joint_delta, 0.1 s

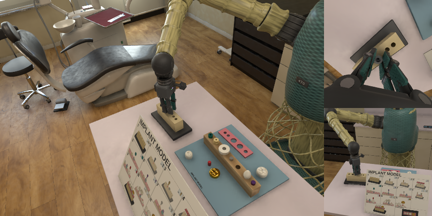R joints 122 40 54 104 -69 -72 -79, 741 -191 101, -1 0 -100, 75 66 -1, 19. Torso joints 584. Base. Camera 982 545 794, -20 -72 -66, -92 37 -12

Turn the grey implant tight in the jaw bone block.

R519488472500516520756491 B500500500
